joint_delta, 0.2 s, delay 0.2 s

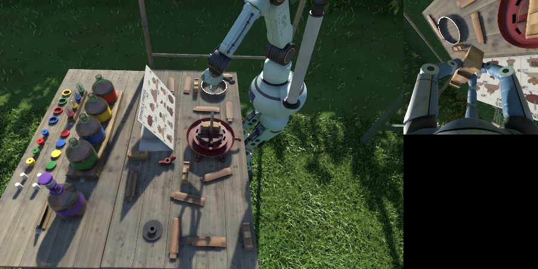R joints -43 16 111 -31 70 19, 340 174 327, 8 -49 -87, 77 58 -25, 26, tips 0 -27 147, 13 12 143, -13 12 143. Torso joints 300. Base. Camera 387 1150 1165, -1 -61 -79, -100 -2 3

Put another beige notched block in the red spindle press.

R367554441452491413485t500511496i498494498m501494498 B500500500
